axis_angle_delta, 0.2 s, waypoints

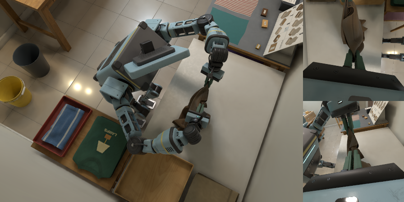R 543 -136 354, -10 90 -43, 99 11 0, 5. L 523 4 337, 4 -38 -92, -98 18 -12, 8. Base. Camera 556 -629 1543, -21 31 -93, 88 47 -4

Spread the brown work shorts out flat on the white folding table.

right position: 0.5 0.2 -1.2; rotation: 0.00 0.00 -1.00 1.5; gripper: 0.4
left position: 0.8 1.0 0.2; rotation: 0.59 -0.63 0.49 7.2; gripper: 0.0
